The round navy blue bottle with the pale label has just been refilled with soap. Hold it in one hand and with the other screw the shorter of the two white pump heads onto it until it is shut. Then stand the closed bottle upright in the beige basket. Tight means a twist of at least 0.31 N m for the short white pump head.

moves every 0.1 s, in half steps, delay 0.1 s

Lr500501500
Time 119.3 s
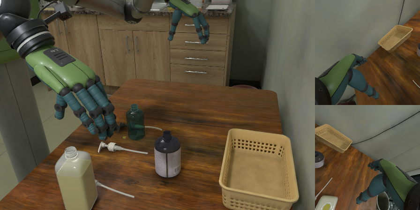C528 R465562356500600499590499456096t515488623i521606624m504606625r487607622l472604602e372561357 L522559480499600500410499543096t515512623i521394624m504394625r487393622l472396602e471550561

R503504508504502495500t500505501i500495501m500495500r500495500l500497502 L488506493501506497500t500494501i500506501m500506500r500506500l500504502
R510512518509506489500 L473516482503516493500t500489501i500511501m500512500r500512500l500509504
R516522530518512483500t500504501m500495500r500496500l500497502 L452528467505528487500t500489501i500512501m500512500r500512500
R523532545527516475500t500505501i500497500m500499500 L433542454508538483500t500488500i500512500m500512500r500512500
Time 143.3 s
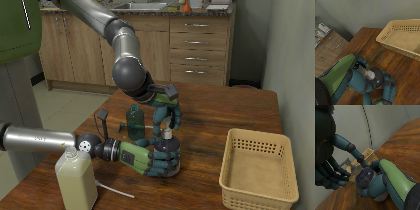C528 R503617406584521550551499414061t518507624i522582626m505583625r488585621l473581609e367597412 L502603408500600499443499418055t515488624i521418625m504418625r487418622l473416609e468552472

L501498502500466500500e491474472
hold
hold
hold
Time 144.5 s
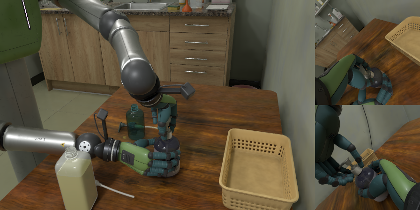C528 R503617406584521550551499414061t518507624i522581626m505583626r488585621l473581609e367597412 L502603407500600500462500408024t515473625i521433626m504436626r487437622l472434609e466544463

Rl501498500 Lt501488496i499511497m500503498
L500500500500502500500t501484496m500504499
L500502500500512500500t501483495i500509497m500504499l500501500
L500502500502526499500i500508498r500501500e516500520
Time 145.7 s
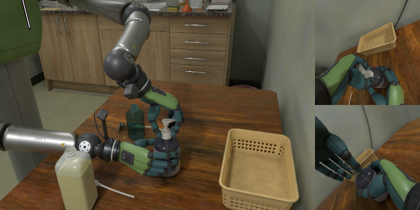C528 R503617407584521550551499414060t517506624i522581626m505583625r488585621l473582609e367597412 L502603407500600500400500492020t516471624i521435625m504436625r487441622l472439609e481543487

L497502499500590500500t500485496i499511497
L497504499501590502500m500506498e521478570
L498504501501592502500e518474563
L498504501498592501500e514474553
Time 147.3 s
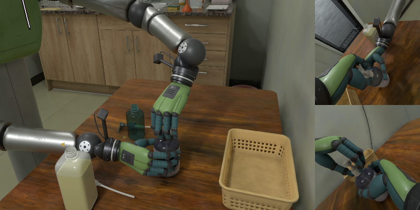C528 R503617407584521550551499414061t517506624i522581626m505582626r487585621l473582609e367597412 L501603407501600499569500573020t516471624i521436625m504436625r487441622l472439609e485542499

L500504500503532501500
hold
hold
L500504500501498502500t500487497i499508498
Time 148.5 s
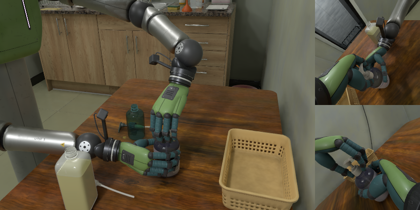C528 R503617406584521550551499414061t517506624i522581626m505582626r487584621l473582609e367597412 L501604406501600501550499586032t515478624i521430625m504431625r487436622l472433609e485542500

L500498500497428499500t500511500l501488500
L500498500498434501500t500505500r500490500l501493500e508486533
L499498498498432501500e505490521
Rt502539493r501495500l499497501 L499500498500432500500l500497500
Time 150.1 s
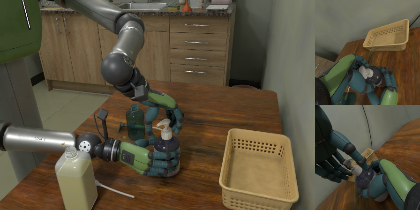C528 R503617406584521550551499414061t518506624i522581626m505582626r488584621l473582609e367597412 L500603406500600499419499441055t515489624i521419625m504418625r487417622l472415610e473550477

L500502500500424500500e459492431
L498502501500450500500e474486455
L498500501500476500500e490488478
hold
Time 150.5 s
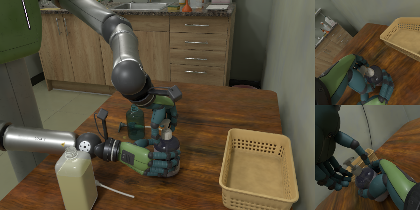C528 R503617406584521550551499414061t518506624i522581626m505582626r488584621l473582609e367597412 L500604406500600500449500414055t515489624i521419625m504418625r487417622l472415610e467549467

hold
hold
L507502503501508502500t500494500i500505500m500504500r500505500l500503500
L511502505501514502500t500489500i500510500m500509500r500510500l500509500
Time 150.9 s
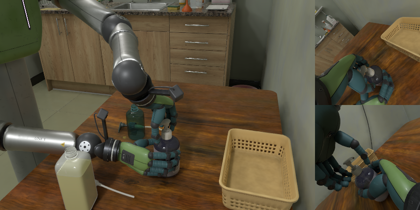C528 R503617406584521550551499414061t518506624i522581626m505582626r488584621l473582609e367597412 L500604406500600500449500414055t515489624i521419625m504418625r487418622l472415610e467548466

L508502504500510500500t500487500i500512500m500511500r500512500l500510500
Lt500489500i500512500m500511500r500513500l500510500
Lt500491500i500512500m500511500r500513500l500510500
Lt500492500i500505500m500510500r500506499l500511500
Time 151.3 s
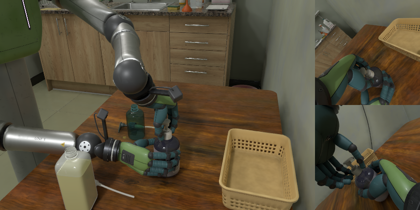C528 R503617406584521550551499414061t518506624i522581626m505582626r488584621l473582609e367597412 L501604407500600500444500417028t515475624i521433625m504431625r487433622l472428610e468548468

Lt500502501i500499500m500504501r500504499l500505500
Lt500497499i500506498m501500499r500504500l500506499
Lt501483495i499514496m501503498
L500500500500504500500t503471489i499519494m501507496
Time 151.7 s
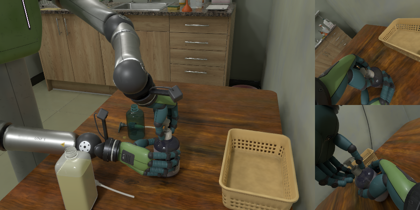C528 R503617406584521550551499414061t518506624i522581626m505582626r488584621l473582609e367597412 L501604407500600500444500417023t515473624i521434626m504437625r487440622l472437609e468548468

L500500500500514500500i499519494
L502500499500528500500t502478493i499518495m500507498r500501500l500502500
L502500499500548500500
L500500500500564500500i499518494
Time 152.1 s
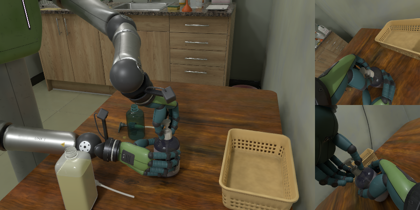C528 R503617406584521550551499414060t518506624i522581626m505582626r488584621l473582609e367597412 L502604407500600500432500427020t515471624i521435626m504437625r487442622l472440609e470549471

Rt500539493i498479496l501498500 L498502501500568500500t503479493i499517494m500506498
L498502501500562500500t503480494i499516495m500505498e532492555
L499502498501554502500t502478493i499518494e527488547
L499502498499548503500t500477492i500519494m501506498e522490543
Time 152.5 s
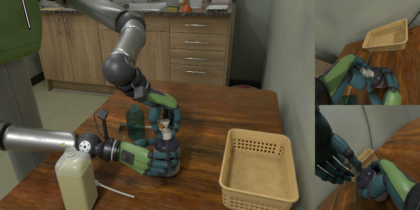C528 R503617407584521550551499414061t517506624i522581625m505582625r488584621l473581609e367597412 L502604407500600501404501471019t518471624i521434626m503438625r487442622l472441609e478548485

L499502498498540501500t499475491i500521493
L500502500498532501500t499476491m501507497
L499502498498520501500t498477492i498520493
Lt497479492
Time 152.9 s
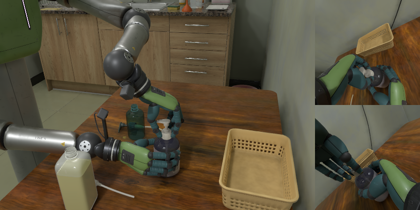C528 R503617407585521549551499414061t517506624i521581625m505582625r488584621l474581609e367597413 L502604407501600502400501492019t519470623i523434626m503437625r487442622l472441609e480547490

hold
L502500499
L500500500497506502500
L500500500497518502500t496479493
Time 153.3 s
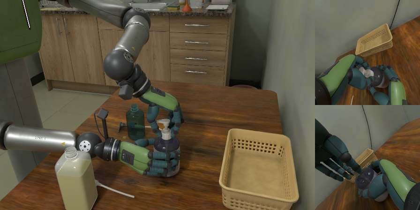C528 R503617407585521549550499414060t517506624i521581625m505582625r488584621l474581609e367597413 L502604407501600502400501493019t519470623i521434626m503437625r487442622l472441609e481547490

L500502500497528502500
L500500500497522502500
Lt494479493m502508497
L499502498
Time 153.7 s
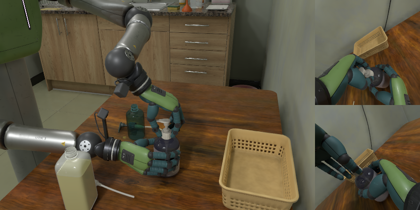C528 R503617407585521549550499413060t518506624i521581625m504582625r488584621l474581609e367597414 L502604407501600502400501506019t519470623i521434626m503437625r487442622l472441609e482546493

hold
Rt500530496i499485498m500491498r500497500l499499500
Rt500510500i500495500m500497500r500499500 L500500500497496502500
R500504500t500499500i500501500m500501500r500501500l500501500 L502500499497488502500
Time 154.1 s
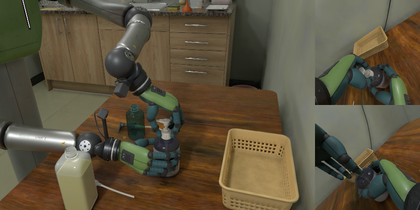C528 R503617407585521549550499413061t518505624i521581625m504582625r488584621l473582609e367597414 L501604407501600502400501504019t517470624i521434626m503437625r487442622l472441609e482547493

R499502498i500501500m500501500 L502500499497484502500t494479492
R499498498t499499500i500502500m500502500r500502500l501501500 L500500500497484502500
R500496500t499499500i500502500m500502500r500503500l500503500 L500500500498486501500
R500496500t499497500i500506500m500505500r500506500l500507500 L503500501498488501500t500478493i499517494
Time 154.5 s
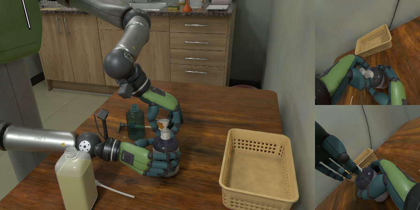C528 R503617407584521550551500414068t518501624i521584625m504585625r488586621l474584609e367597412 L501604407500600500400500491019t511471623i522437626m504437625r487442622l472441609e480548490

R492498496500502500500t498494500i500511500m500510500r500510500l500509499 L503500501498490501500e500496493
R481498493500506500500t497489499i500512500m500514500r500514500l500511497 L500500500500492500500t505481494i499514495m501507497
R472496490500510500500i500513500m500513500r500509500l499510496 L500500500500494500500t505485496i499511496m501506498
R464496486500514500500t499496500r499506500l499508496 L501498502500496500500t506485497
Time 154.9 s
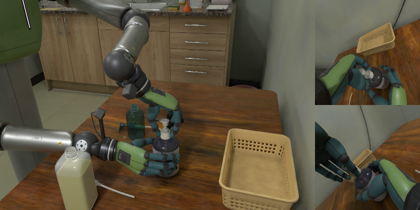C528 R500616405586521547548500412089t516492624i522596626m504597626r488599622l474595607e365598413 L501604407500600500401500485020t510472624i522438626m504437625r487442622l472441609e480547489

R458488485500514500500e460512530 L501490502t505485496m500505498
R459476486500514500500e460510515 L500478500t505483495
R468460488500512500500e465506495 L499458498500504500500
R476450492500508500500 L503442501500510500500t504479494i498514496m501506498
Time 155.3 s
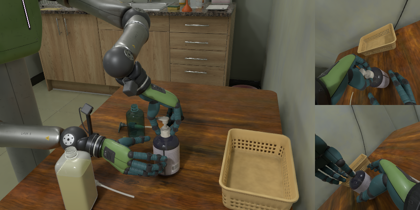C528 R492612402590521538539500408096t515491624i521602626m504602626r487602622l473598605e357601419 L501601407500600500401500484020t513472624i523437626m504437625r487442622l472441609e480547489

R484458494 L523434502500516500500t504476492i497516494m501507497
R491472497502502499500l499504498 L543438503500520500500t504475491i497517494
R497484499 L567448506500520500500
L579462507500520500500t505476492e516466523
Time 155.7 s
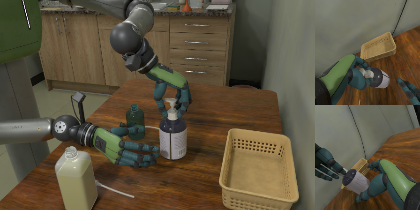C528 R489604401591521535536500407096t515491624i521601626m504602626r487602622l473599605e352601416 L508588407500600500400500497020t514472624i521436626m504437625r487442622l472441609e484540492

R500500500l499502499 L589468507500518500500e515468522
L592470508500518500500e510474515
L590470509500518500500e508478512
L589472507499518498500t503478492i500517494e506478506
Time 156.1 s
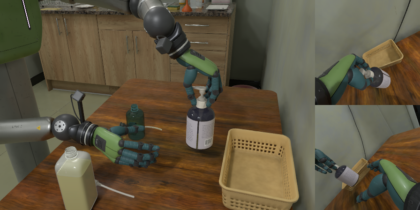C528 R489604401591521535536500407096t515491624i521601626m504602626r487602622l472601604e352601416 L528581409499600500401499511020t515472624i521436626m504437625r487442622l472441609e487534496

L592474508501518497500
L595478508501518497500
L595486508499516498500
L594494507499512498500
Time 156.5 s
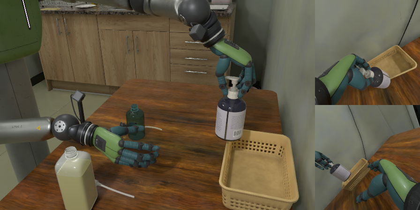C528 R489604401591521535536500407096t515491624i521601626m504602626r487602622l472601604e352601416 L548576411500600500403500525020t515471624i522436626m504437625r487442622l472441609e487529495

L574502506500508500500
L550504503500506500500
L524502500
L508500497
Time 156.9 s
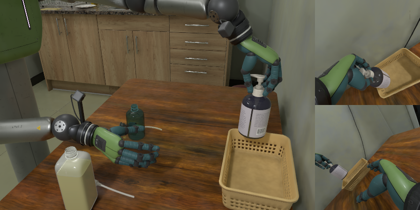C528 R489604401591521535536500407096t515491624i521601626m504602626r487602622l472601604e352601416 L562577412499600500405499531020t515471624i522436626m504437625r487442622l472441609e485527486

hold
hold
L498512501
L498530501t504477492i498517493
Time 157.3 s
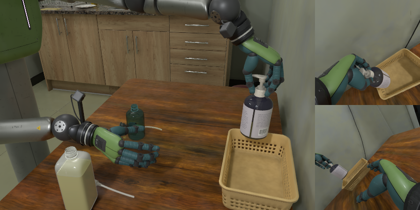C528 R489604401591521535536500407096t515491624i521601626m504602626r487602622l472601604e352601416 L563577412500600500405500531020t515471624i522436626m504437625r487442622l472441609e484527485

L500548500
L499560498
L499566498t504476492i498518493
L501564502t504475491i498519493
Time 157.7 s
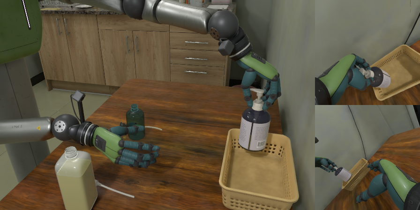C528 R489604401591521535536500407096t515491624i521601626m504602626r487602622l472601604e352601416 L563591412500600500405500531020t516471624i522436625m504437625r487442622l472441609e482533482

L500558500t504474491
L500552500
L499536498
L500520500
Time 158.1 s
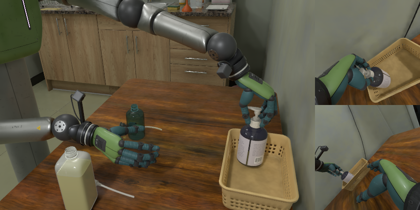C528 R489604401591521535536500407096t515491624i521601626m504602626r487602622l472601604e352601416 L563601412499600500405499531019t516471624i522436626m504437625r487442622l472441609e479537478

L500510500
L502506499t503476491
hold
hold
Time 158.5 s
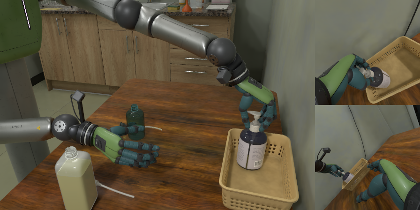C528 R489604401591521535536500407096t515491624i521601626m504602626r487602622l472601604e352601416 L563603411500600500405500531019t516471624i522436626m504437625r487442622l472441609e477537474

L499502503
hold
hold
Lt503481494i498515495m500505498
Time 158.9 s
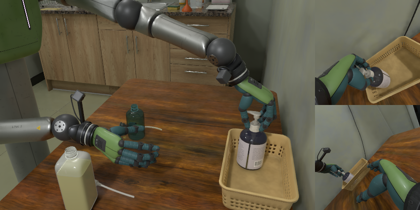C528 R489604401591521535536500407096t515491624i521601626m504602626r487602622l472601604e352601416 L563604412500600500405500531019t516471624i522436626m504437625r487442622l472441609e477537475

L500502500500498500500t501493499i499505499m500502500
Lt500501500i500499500m500499500r500499500
L500502500500496500500t500501500i500499500r500498500l500498500
L501500502t500501500i500498500m500498500r500497500l500497500
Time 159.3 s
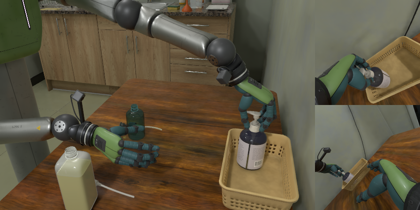C528 R489604401591521535536500407096t515491624i521601626m504602626r487602622l472601604e352601416 L563604412500600500404500529023t516473624i522434626m504436625r487441622l472440609e477537474

L500500500500498500500t500502500i500498500m500497500r500497500l500497500
L500500500500496500500t500505500i500494500m500493500r500493500l500493500
Lt499511500i499489500m500489500r500485500l499487501
L502498499500498500500t499516500i499486500m500485500r500482500l500483501
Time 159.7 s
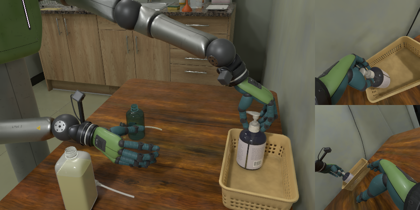C528 R489604401591521535536500407096t515491624i521601626m504602626r487602622l472601604e352601416 L563604412500600500404500527032t516477624i522430626m504431625r487435622l472434609e476537474

L500496500500496500500t499517500i499484499m500483500r500479500l499479500
L499484498t500515500i500485499m500484500r500482500l501484499
L501472502t500509500l502490498
L498452501i500495500l501494498
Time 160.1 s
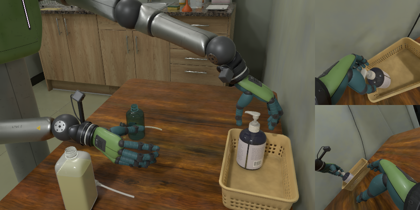C528 R489604401591521535536500407096t515491624i521601626m504602626r487602622l472601604e352601416 L563600412500600500403500525073t515498624i522409625m504409625r487409622l472409609e478536476

L493438504t500501500e534476557
L478434515l500497499
L462436526
L445440537
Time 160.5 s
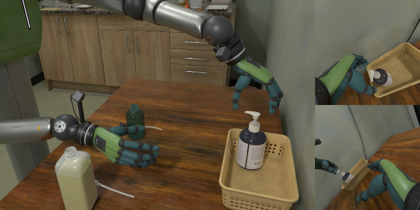C528 R489604401591521535536500407096t515491624i521601626m504602626r487602622l472601604e352601416 L559588414500600500403500525076t515499624i521407625m504408625r487408622l472406607e484533486

L433444543
L440456540
L457468529
L476484514
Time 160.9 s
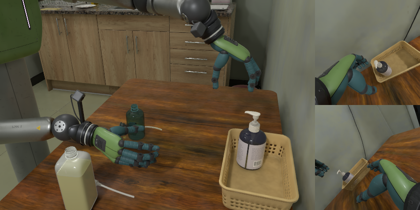C528 R489604401591521535536500407096t515491624i521601626m504602626r487602622l472601604e352601416 L546576423501600500403501525076t515499624i521408625m504408625r487408622l473406607e490530509

L491494504
hold
hold
hold
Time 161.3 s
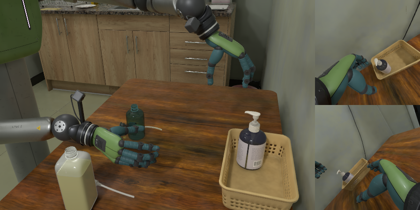C528 R489604401591521535536500407096t515491624i521601626m504602626r487602622l472601604e352601416 L545575424500600500403500525076t515499624i521408625m504408625r487408622l473406607e490530510

hold
hold
hold
hold
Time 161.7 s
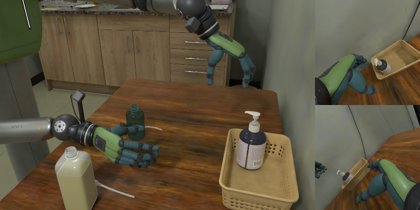C528 R489604401591521535536500407096t515491624i521601626m504602626r487602622l472601604e352601416 L545575424500600500403500525076t515499624i521408625m504408625r487408622l473406607e490530510

hold
hold
hold
hold
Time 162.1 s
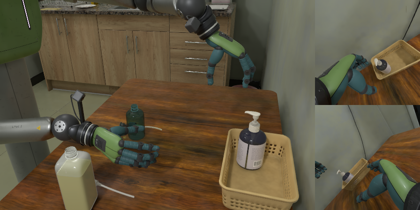C528 R489604401591521535536500407096t515491624i521601626m504602626r487602622l472601604e352601416 L545575424500600500403500525076t515499624i521408625m504408625r487408622l473406607e490530510

hold
hold
hold
hold
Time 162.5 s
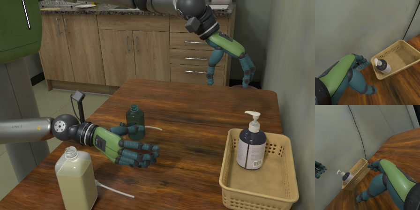C528 R489604401591521535536500407096t515491624i521601626m504602626r487602622l472601604e352601416 L545575423500600500403500525076t515499624i521408625m504408625r487408622l473406607e490530510

done
